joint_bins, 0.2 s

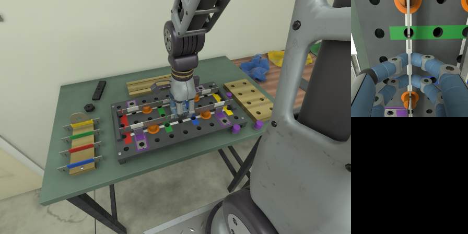R joints -1 10 133 0 37 1, 665 10 53, 0 0 -100, 100 0 0, 0, tips 18 -6 146, 18 6 146, -18 6 145, -18 -6 145. Torso joints 373. Camera 300 163 461, 64 -23 -73, -34 -94 0

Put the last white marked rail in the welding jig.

128 129 128 128 127 128 0 128 128 128 128 128 128 128 128 128 128 128 128 128
